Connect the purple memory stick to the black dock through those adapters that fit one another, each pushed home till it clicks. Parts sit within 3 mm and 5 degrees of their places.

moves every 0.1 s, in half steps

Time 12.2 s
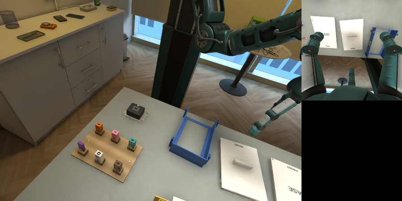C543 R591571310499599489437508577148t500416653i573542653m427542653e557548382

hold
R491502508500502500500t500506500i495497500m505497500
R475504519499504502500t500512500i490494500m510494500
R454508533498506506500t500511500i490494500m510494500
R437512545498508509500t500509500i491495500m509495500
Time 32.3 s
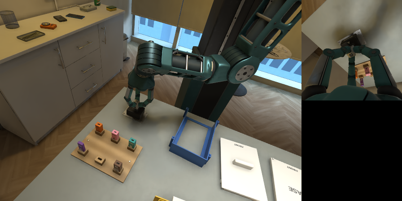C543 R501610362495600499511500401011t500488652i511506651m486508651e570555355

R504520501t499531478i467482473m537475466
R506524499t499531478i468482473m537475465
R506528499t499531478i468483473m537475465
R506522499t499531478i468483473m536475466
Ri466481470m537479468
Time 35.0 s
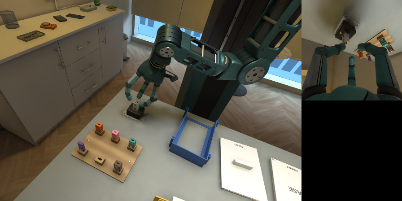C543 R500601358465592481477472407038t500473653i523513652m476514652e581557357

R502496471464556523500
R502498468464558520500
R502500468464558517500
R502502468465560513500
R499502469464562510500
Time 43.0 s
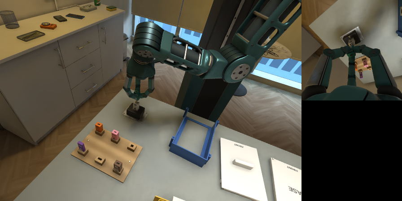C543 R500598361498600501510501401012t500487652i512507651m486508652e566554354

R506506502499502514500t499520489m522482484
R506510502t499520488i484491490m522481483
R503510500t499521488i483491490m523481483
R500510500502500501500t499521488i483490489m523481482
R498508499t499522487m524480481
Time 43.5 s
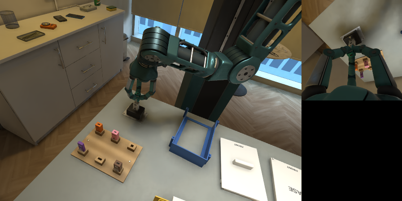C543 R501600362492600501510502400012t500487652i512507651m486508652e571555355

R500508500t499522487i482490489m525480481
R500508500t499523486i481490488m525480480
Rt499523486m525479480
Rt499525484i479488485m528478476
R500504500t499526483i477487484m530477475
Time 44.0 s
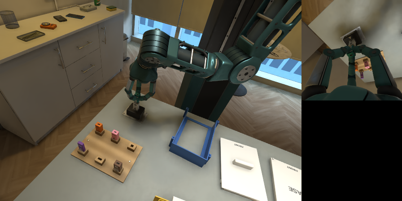C543 R501601362491600501510502400011t500488652i511507651m486508652e571556355

Rt498526483m530477475
R500506500t498530479i473485479m534475469
R503510500t498532477i470483476m536474465
R503514500498500499500t498533476i470483475m537474464
R504518501t498533476i470483476m537473464
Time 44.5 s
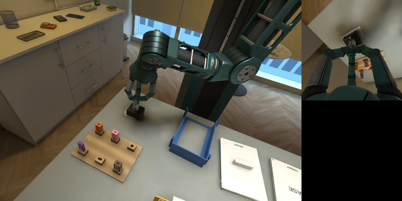C543 R501602362491600500510501400010t500488652i511506650m486508652e571556355

R504522501500500497500t498532477m537474464
R506526499t498532477m536474466
R507528498499500494500t500531478i467481470m538478467
R506524499
hold
hold
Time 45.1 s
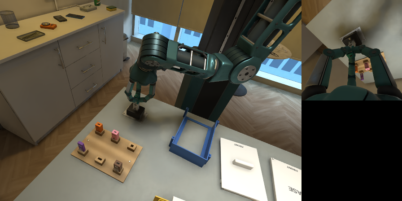C543 R501604362491600500510501400010t500488651i510506650m486508651e571556355

R503512500501500498500
R501504498500498500500
R500500500
R498498499
hold
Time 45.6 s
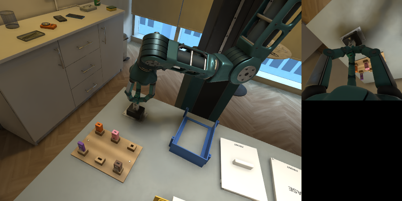C543 R501603362491600501510501401010t500488652i510506650m486508652e572556355

R500498500500500500500t500527483i472484478m533481475
Rt500523487i476486483m529483480
Rt500523486i476486482
Rt500518490i481489487m523487485
Rt500507497i493496496m508495496
R500500500t500500499i500500499m500500499
Rt500499500i501500500m499500500
R500498500t500499500i501501500m499500500
R500482500t500498500i501501500m499501500
R498468499500498500500t500493499i505503500m496502499
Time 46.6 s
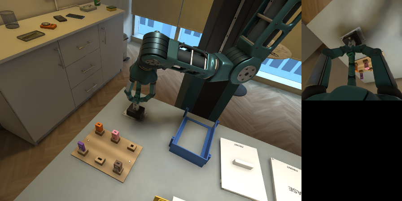C543 R501602362491600500510501401017t500484653i513507651m483510653e572556355

R491468493500490497500t500487499i510506501m491505499
R479478484498480496500t500489500m493504500
R465492470499464494500t500494500
R450504456498452493500i503502501m499500501
R439514445499442492500
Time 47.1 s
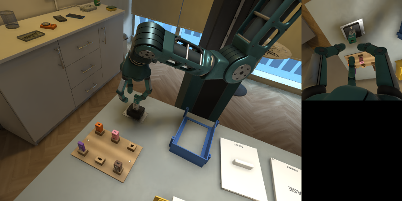C543 R495597357495600498530500405038t500472652i522513652m476514652e565554353

R433518440499434494500
R429520438501432496500
R431522439501434498500
R437524444502440501500
R447524451503448502500
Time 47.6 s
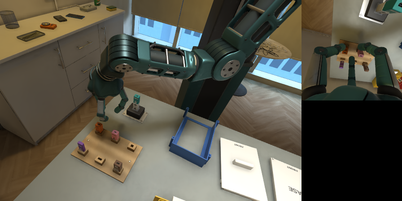C543 R476603340501600499581498441038t500473652i523513652m476514653e553549348

R461524465502462504500
R478522480500476503500
R492514491
R498506499499498502500
hold
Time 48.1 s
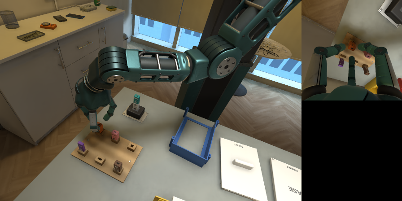C543 R470607334500600500591500459038t500473652i523513652m476514653e549547346

R502500501
R500502500t500502501i498499500m503498500
R500514500t500504501i496498500m505497500
R500526500500498500500t500504500
R500530500t500506500i496498500m505497500
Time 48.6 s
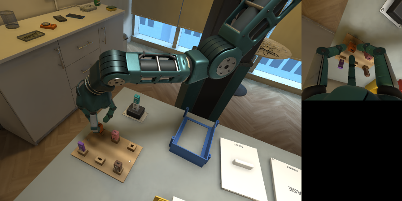C543 R470610334500600500591500459031t500476653i521512652m480512653e549547346

R500526500t500506500i496498500m505497500
R500514500t500505500i496498500m505497500
Rt500506500i496497500m505497500
Rt500505500i496497500m505497500
Rt500505500i496497500m506497499
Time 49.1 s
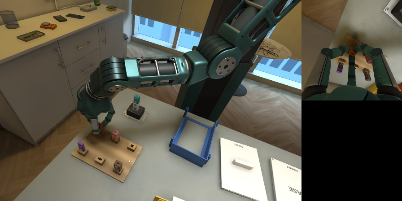C543 R470614334500600500592500460017t500484653i516509653m486508653e549547346

R502500501t500502499i497498499m504498498
Rt500505497i493496496m507496495
Rt500508495i489494493m511494493
Rt500509495i489493493m512493493
R500492500t500514493i482489489m519489489
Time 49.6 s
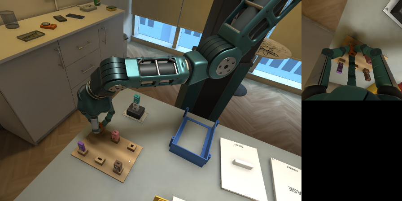C543 R470614334500600500591500460014t500486652i514508652m487507652e549547346

R500476500t500521487i473484480m528484479
R511460509500502500500t500523486i471483478m530483477
R529454525501502498500i471483478
R544452542500504497500
R557450554t500521487
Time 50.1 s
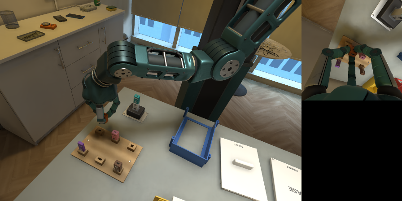C543 R475604339501600500591499458011t500487651i514508651m488507652e554550349

R566450562500502497500
R569452564
R566456562500498497500
R560462557
R550470546500498497500
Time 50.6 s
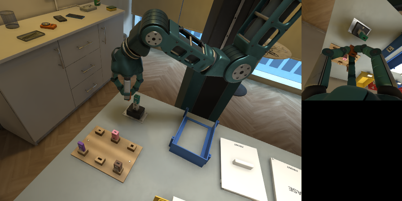C543 R492592355502600499591498458011t500487651i514508651m488507652e569555356

R539480535500498497500
R526490525
R515498517501498498500
R508502509
R503506502
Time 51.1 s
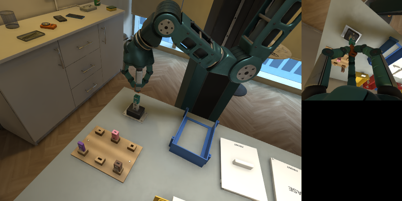C543 R499589362503600499591497460011t500487651i514508651m488507652e574556357

R500506500
Rt500521488m530484477
hold
hold
R499504502496500499500
R499506502493502499500i470484478m530484477
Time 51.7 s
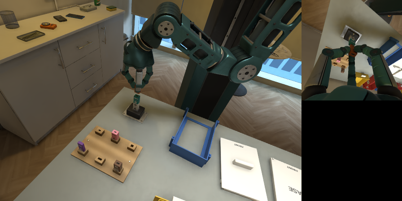C543 R499590362503600498591496460011t500487651i514508651m488507652e575556357

R499508502i470484478m530484477
R500510500498500499500i470484478m530484477
R500510500i470484478m530484477
R500508500i470484478m530484477
R500508500i470484478m530484477
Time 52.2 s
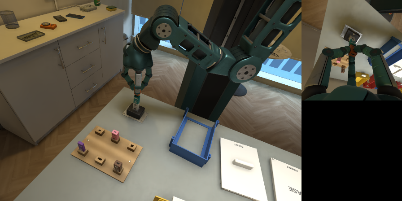C543 R499593362504600496591495459011t500487651i514508651m488507652e575556357

R502510501i470484478m531484477
Ri470484478m531484477
Ri470484478m531484477
Ri470484478m531484477
Ri470484478m531484477
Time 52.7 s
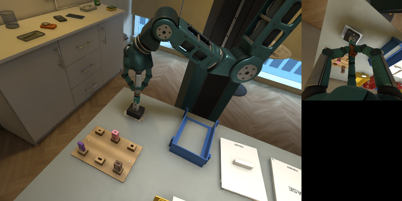C543 R499593362503600496591495459011t500487651i514508651m488507652e575556358

R501506498t500524485i466482473m534482471
R503512500t500527482i464481469m537481467
R506520499i463480468m537480466
R506524499i463480468m537480466
R507528498501500498500i463480468m537480466
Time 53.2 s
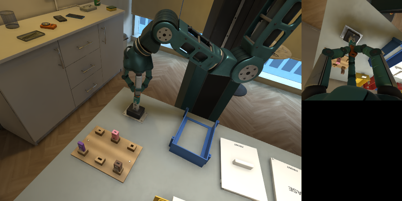C543 R499595362503600496591496459010t500488650i513508651m489507651e576556357

Ri463481468m537480466
Rt500527481i465480469m536479467
R506522499500500497500
hold
hold
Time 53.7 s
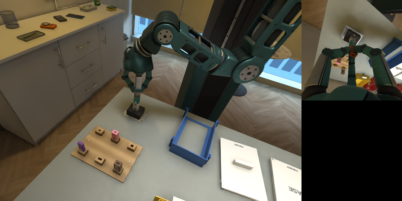C543 R499595362502600496591497459010t500489650i513508650m489507651e577556357

R504512498501500498500
R500506497
R498500499
R498498499
R498496499
hold
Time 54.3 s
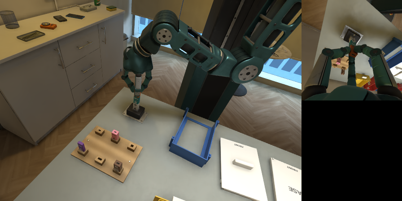C543 R499595361503600497591496459010t500489650i513508651m489507651e576556357

hold
R500500500
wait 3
Rt500517490i476486484m524486483
Rt500503499i495497498m505497498
Rt500499500i501500500m499500500
Rt500499500
Rt500499499i501500499m499500499
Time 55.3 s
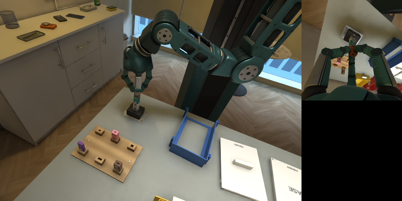C543 R499595361503600497591496459015t500486651i515509652m487508652e576556357

Rt500498499i501501499m499501499
Rt500492500i506504500m492504500
R500500500t500490501i508505501m491505500
Rt500492502m493504501
Ri502501501
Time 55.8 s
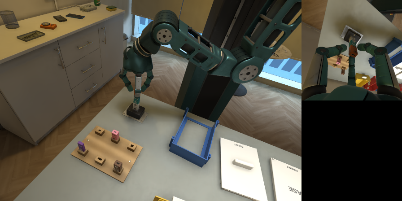C543 R499595361503600497591496459034t500476652i523513652m478513652e576556357

Rt500498501
hold
R500492500
R500474500
R493462489
R473466466500502500500
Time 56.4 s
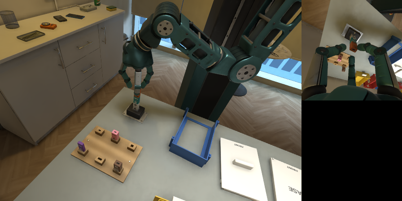C543 R498590361502600497591496459034t500475652i522513652m478513652e574556357

R451482442
R435506424501504498500
R428526414
R428534411502502501500
R429536412
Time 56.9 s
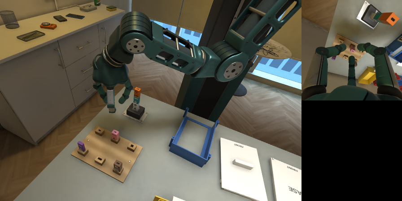C543 R480593339503600498590496457034t500475652i522513652m478513652e558552350

R431536413502500504500
R431536416
R434536418502498504500
R441536429502496504500
R457536448
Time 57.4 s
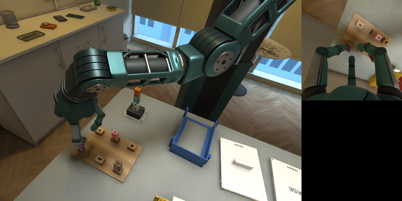C543 R464602319502600501591499458034t500475652i522513652m478513652e540540338

R473530469499498504500
R489516489
R498504499499500502500
hold
hold
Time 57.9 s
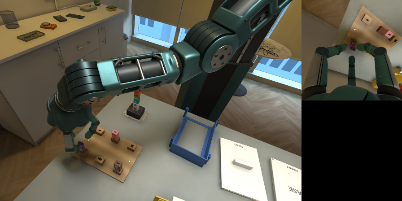C543 R461606315500600500591500459034t500475652i522513652m478513652e536536335

R500514500t500504500i497498500m504498500
R500526500i496498500
R500530500t500504500i496498500m504497500
R500524500t500504500i496498500m505497500
R500514500t500504500i496498500
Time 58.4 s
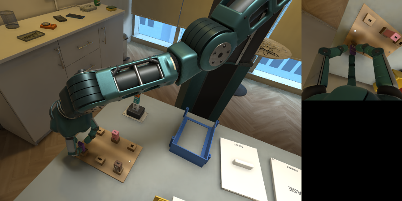C543 R461612315500600500591500459025t500480652i518510652m482510653e534535334

Rt500504500i496498500m505497500
Rt500504500i496498500m505497500
Rt500504500i496498500m505497500
Rt500504500i496498500m505497500
Rt500504500i496498500m505497500
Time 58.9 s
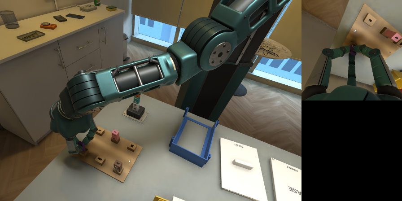C543 R460612315500600500591500459011t500486652i513507653m489506653e534535334

Rt500504500i499500500m501499499
Rt500501500i499499499m502499499
Rt500502498i494497497m506496496
hold
R500496500t500508496i487493493m513492493
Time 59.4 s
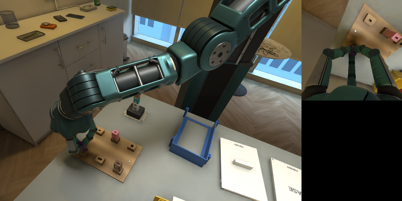C543 R460612315500600500591500459008t500488652i512507652m490506653e534535334

R502478501t500517491i477487485m523487484
R508460509500502500500t500523486i469482476m531482475
R525450530501506498500i470483476
R543448552500508497500i470483476
R556448569500506497500
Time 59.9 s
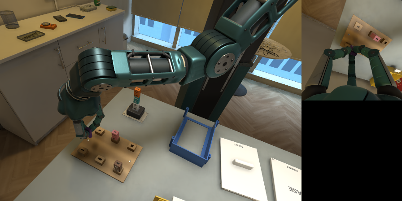C543 R467601323501600500589499455004t500491651i511506652m491505652e542542339

R563448579501506496500t500520487
R567450583499504494500m530483475
R567452583498502493500
R566452582498500493500
R565452583499496494500
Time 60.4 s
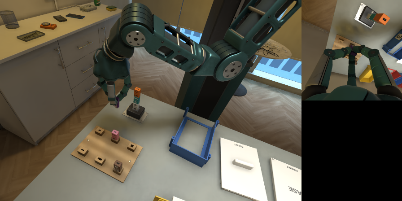C543 R484587344504600498588495453004t500491651i511506652m491505652e557551350

R564454580498494496500
R559460574500492497500
R547470560500492497500
R535480543501494498500
R522492527501496498500
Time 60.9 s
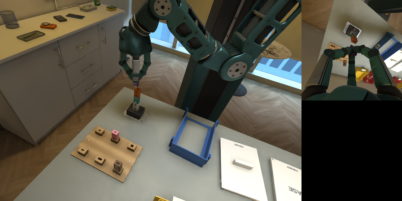C543 R497579360505600498591494459004t500491651i511506652m491505652e566554356

R512500517
R504506508i470484475m531484475
R502508501i469484475m531484475
Ri469484475m531484475
Ri470484476m531484475
Ri469484476m531484475
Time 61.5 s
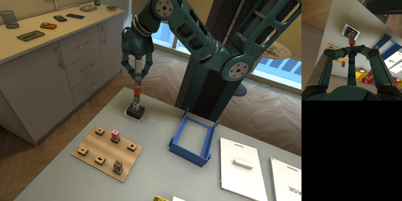C543 R498580362506600498591494459004t500491651i511506652m491505652e568555357

Ri469484476m531484475
Rt500519488i469484475m531484475
R500502500i469484475m531484475
R500506500499502502500i469484475m531484475
R502508501i469484475m531484475
R502510501i469484475m531484475
R500508500i469484475m531485475
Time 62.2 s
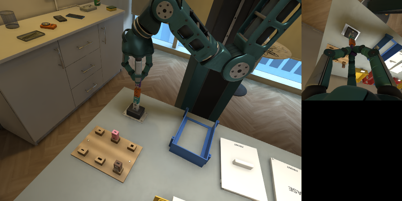C543 R498582362506600498591494459004t500491651i510506652m491505652e569555357

R500508500i469484475m531485475
R500508500i469484475m531485475
R500510500i469484475m531485475
Ri469484475m531485475
R501508498i469485475m531485475
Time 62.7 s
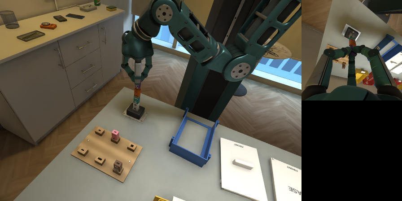C543 R498583362505600498591494459004t500491651i510506652m491505652e569555357

Ri469485475m531485475
Ri469485475m531485475
R503510500t500524484i465482469m536482468
R503516500t500526482i463481466m538481465
R506522499i462481465m538481464
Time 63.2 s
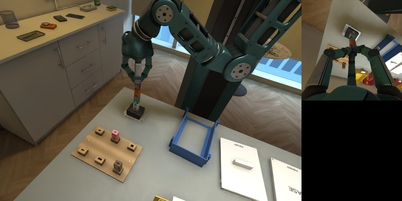C543 R498583362505600498591495459004t500491650i510506651m492505652e570555357

R508528499500500500500i462481465m538481464
R508532499t500527481i464479467
R507530498498500499500
hold
hold
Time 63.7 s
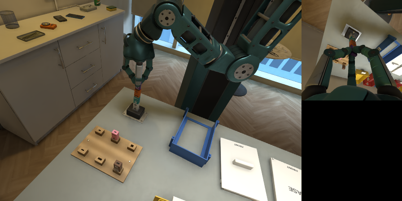C543 R499585362503600497591496459003t500492650i510506651m492505651e572556357

R501514498
R498506496501498496500
R497502498
R498498499
hold
